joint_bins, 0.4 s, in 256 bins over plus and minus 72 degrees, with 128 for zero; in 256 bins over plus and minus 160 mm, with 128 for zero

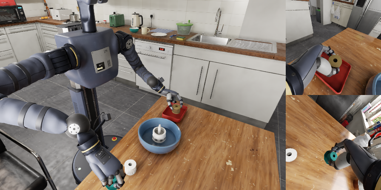R joints 105 76 -121 111 -120 45 -132, 525 -371 152, 0 0 -100, 100 3 0, 23, tips 15 27 124, 25 65 126, 6 65 125, -10 43 56, -22 42 51. L joints -11 40 -22 129 -14 -67 118, 465 250 63, 58 -38 -72, -55 -84 0, 45, tips 15 -17 124, 23 -77 125, 6 -77 125, -10 -43 56, -22 -42 51. Torso joints 680. Base. Camera 801 -591 689, -49 70 -52, 82 58 0

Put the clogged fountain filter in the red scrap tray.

128 128 128 128 128 128 128 21 128 128 128 128 128 128 128 128 128 128 128 128 128 128 128 127 127 126 122 123 134 132 79 128 128 128 128 128 128 128 128 128 128 128 128 128 128 128 128 128 128 128
